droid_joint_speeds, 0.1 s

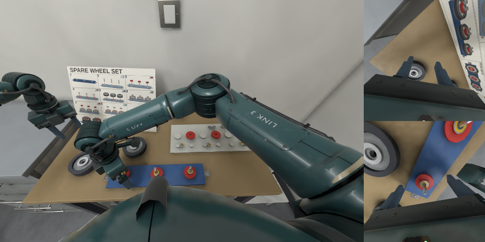R joints 90 -17 -105 80 -87 75 -26, 326 171 38, -1 1 -100, -84 -54 0, 110. L joints 101 59 -108 86 -83 82 -122, 501 373 105, 0 0 -100, 54 -84 0, 55. Torso joints 401. Base. Head -10 45. Camera 110 -14 482, 70 -12 -70, -17 -99 0

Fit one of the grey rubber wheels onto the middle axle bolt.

[0.03, 0.00, 0.03, 0.01, 0.02, 0.03, 0.00, 0.00, 0.00, 0.00, 0.00, 0.00, 0.00, 0.00, 0.00, 0.50, 0.000, 0.000, 0.000, 0.00, 0.00, 0.00]
